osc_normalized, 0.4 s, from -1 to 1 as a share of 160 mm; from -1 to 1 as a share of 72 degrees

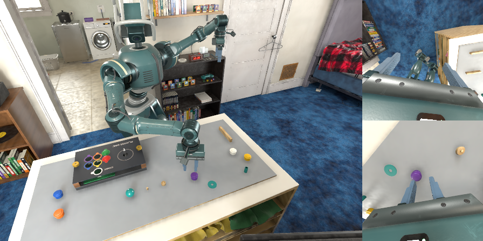R 569 -352 929, -1 1 -100, -88 -47 0, 34. L 371 347 1171, 0 0 -100, 50 -86 0, 110. Base. Camera 841 -830 1573, -44 68 -58, 85 53 -2

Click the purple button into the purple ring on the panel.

[0.075, 0.029, -0.087, 0.000, 0.000, 0.000, 0.38, 0.000, 0.000, 0.000, 0.000, 0.000, 0.000, -1.00, 0.000, 0.000, 0.000]
